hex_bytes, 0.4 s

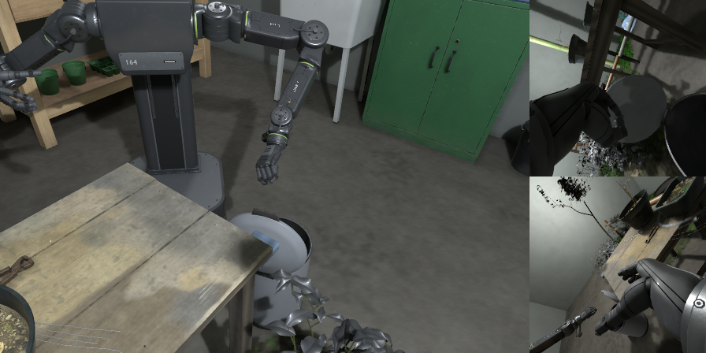R -536 411 838, 97 10 21, 18 29 -94, 81, tips 13 -10 103, 18 89 104, 3 90 105, -11 90 102, -24 88 86. L 49 705 855, 25 86 -44, 67 18 72, 0, tips 14 -29 91, 16 -44 92, 6 -36 57, -8 -35 51, -18 -34 46. Camera 1292, 3 62 79, 100 -5 0

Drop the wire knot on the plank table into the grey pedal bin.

8008007FF8008008000008008008008008008008008008008008008008008008009B896CB90800800800FFC80C7F67FC80980D7FD8017F97F08017F97F17FC8007F3
